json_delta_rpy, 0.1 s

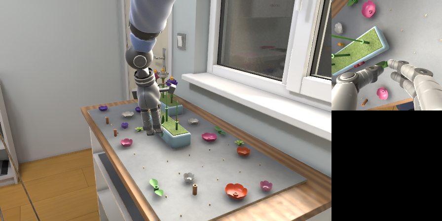R 618 -212 111, 29 19 -94, -52 -79 -32, 11, tips 0 -18 177, 15 10 177, -15 20 178. Base. Camera 262 -943 469, 44 83 -35, 88 -47 0

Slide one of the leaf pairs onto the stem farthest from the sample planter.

{"arm": {"position": {"x": -2.4, "y": -1.9, "z": -4.7}, "rotation": {"roll": -0.1, "pitch": -2.6, "yaw": 2.2}, "grip": 0.05}}
